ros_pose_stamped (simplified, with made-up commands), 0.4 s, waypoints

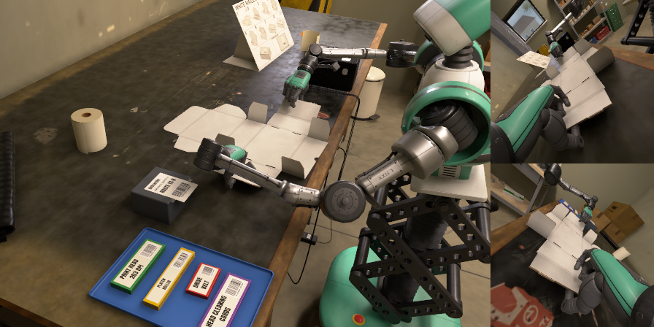R 501 -186 35, 4 27 -96, 12 96 27, 25, tips 16 19 106, 17 74 107, 6 44 74, -10 40 66, -21 39 59. L 537 285 32, -1 -25 -97, 4 97 -25, 24, tips 17 -20 106, 16 -74 107, 6 -44 74, -10 -40 66, -22 -39 60. Base. Camera 205 1149 748, 27 -76 -59, -93 -37 5
right_pose: {position: {x: 0.5011, y: -0.1858, z: 0.0354}, orientation: {x: 0.062, y: 0.989, z: 0.136, w: 0.010}}
right_gripper: {position: 0.0249}
right_thumb: {thumb_x: 0.0160, thumb_y: 0.0190, thumb_z: 0.1065}
right_index: {index_x: 0.0165, index_y: 0.0740, index_z: 0.1072}
right_middle: {middle_x: 0.0063, middle_y: 0.0439, middle_z: 0.0739}
right_ring: {ring_x: -0.0098, ring_y: 0.0400, ring_z: 0.0662}
right_little: {little_x: -0.0210, little_y: 0.0390, little_z: 0.0594}
left_pose: {position: {x: 0.5371, y: 0.2846, z: 0.0317}, orientation: {x: -0.019, y: -0.992, z: 0.127, w: 0.000}}
left_gripper: {position: 0.0243}
left_thumb: {thumb_x: 0.0170, thumb_y: -0.0196, thumb_z: 0.1062}
left_index: {index_x: 0.0164, index_y: -0.0739, index_z: 0.1072}
left_middle: {middle_x: 0.0064, middle_y: -0.0438, middle_z: 0.0738}
left_ring: {ring_x: -0.0101, ring_y: -0.0400, ring_z: 0.0657}
left_little: {little_x: -0.0215, little_y: -0.0392, little_z: 0.0598}
base: {forward: 0.0000, left: 0.0000, turn_left: 0.000}

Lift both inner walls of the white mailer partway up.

right_pose: {position: {x: 0.5033, y: -0.1479, z: 0.0925}, orientation: {x: 0.061, y: 0.989, z: 0.137, w: 0.009}}
right_gripper: {position: 0.0242}
right_thumb: {thumb_x: 0.0170, thumb_y: 0.0200, thumb_z: 0.1065}
right_index: {index_x: 0.0161, index_y: 0.0743, index_z: 0.1071}
right_middle: {middle_x: 0.0063, middle_y: 0.0443, middle_z: 0.0734}
right_ring: {ring_x: -0.0099, ring_y: 0.0400, ring_z: 0.0663}
right_little: {little_x: -0.0211, little_y: 0.0391, little_z: 0.0588}
left_pose: {position: {x: 0.5343, y: 0.2465, z: 0.0878}, orientation: {x: -0.019, y: -0.992, z: 0.128, w: 0.001}}
left_gripper: {position: 0.0241}
left_thumb: {thumb_x: 0.0161, thumb_y: -0.0196, thumb_z: 0.1062}
left_index: {index_x: 0.0161, index_y: -0.0739, index_z: 0.1072}
left_ring: {ring_x: -0.0101, ring_y: -0.0400, ring_z: 0.0655}
left_little: {little_x: -0.0210, little_y: -0.0392, little_z: 0.0592}
